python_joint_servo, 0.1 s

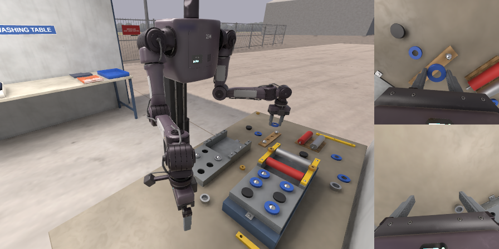R joints 13 6 18 86 12 -100 81, 489 -394 121, 0 0 -100, -93 38 0, 110. L joints -3 -1 31 102 9 -99 95, 372 428 100, 0 0 -100, 70 71 0, 46. Torso joints 915. Base. Camera 778 -598 619, -69 54 -48, 62 78 0
right.servo_j([0.220, 0.111, 0.315, 1.499, 0.215, -1.746, 1.413])
right.gripper.move(0.110)
left.servo_j([-0.059, -0.009, 0.549, 1.780, 0.151, -1.729, 1.666])
left.gripper.move(0.046)
torso.move(0.915)
base.move(0.000, 0.000, 0.000)

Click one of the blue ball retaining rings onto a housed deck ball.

left.servo_j([-0.081, -0.012, 0.384, 1.805, 0.120, -1.729, 1.668])
left.gripper.move(0.035)
